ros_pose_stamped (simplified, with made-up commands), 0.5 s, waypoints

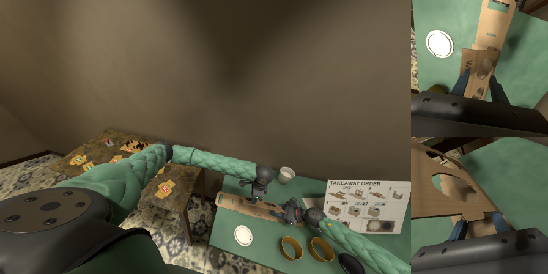R 652 -147 18, 9 79 -61, 99 -11 0, 49. L 595 -16 142, 0 0 -100, 97 23 0, 45. Base. Camera 137 38 876, 69 37 -63, 47 -89 0
right_pose: {position: {x: 0.6524, y: -0.1470, z: 0.0177}, orientation: {x: -0.669, y: -0.596, z: -0.332, w: 0.296}}
right_gripper: {position: 0.0489}
left_pose: {position: {x: 0.5951, y: -0.0158, z: 0.1423}, orientation: {x: 0.622, y: 0.783, z: 0.000, w: 0.002}}
left_gripper: {position: 0.0446}
base: {forward: 0.0000, left: 0.0000, turn_left: 0.000}

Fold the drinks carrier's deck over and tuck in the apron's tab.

right_pose: {position: {x: 0.6529, y: -0.1461, z: 0.0083}, orientation: {x: -0.671, y: -0.598, z: -0.327, w: 0.291}}
right_gripper: {position: 0.0504}
left_pose: {position: {x: 0.5601, y: -0.0238, z: 0.0689}, orientation: {x: 0.620, y: 0.784, z: -0.001, w: 0.001}}
left_gripper: {position: 0.0447}
base: {forward: 0.0000, left: 0.0001, turn_left: 0.000}
